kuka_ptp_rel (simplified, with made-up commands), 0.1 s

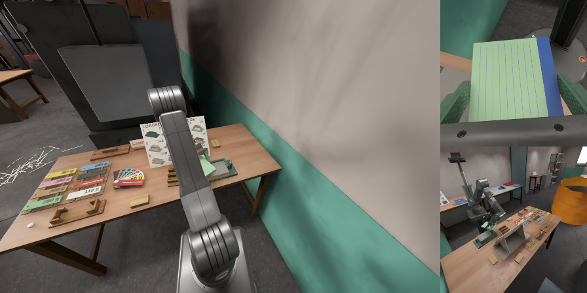R joints -20 57 75 -12 92 -12, 495 44 143, -57 -42 -70, -59 81 0, 105. Torso joints 531. Base. Camera -82 -7 763, 76 -7 -64, -10 -100 0

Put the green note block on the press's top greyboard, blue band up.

PTP_REL {A1 -0.23, A2 -0.67, A3 2.67, A4 -4.54, A5 -3.50, A6 -3.78}
GRIP(96.8)
